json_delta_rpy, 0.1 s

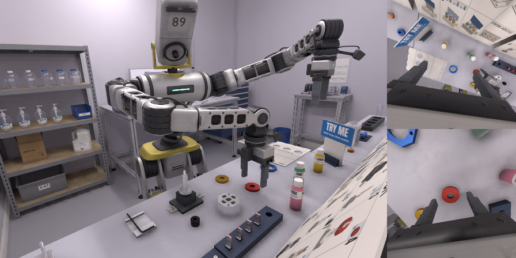R 417 102 39, 0 0 -100, 100 6 0, 70. L 460 341 281, 0 0 -100, 34 -94 0, 110. Base. Camera 860 -354 394, -84 45 -28, 48 87 -4

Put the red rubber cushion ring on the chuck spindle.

{"right": {"position": {"x": -0.2, "y": 0.1, "z": -3.2}}}
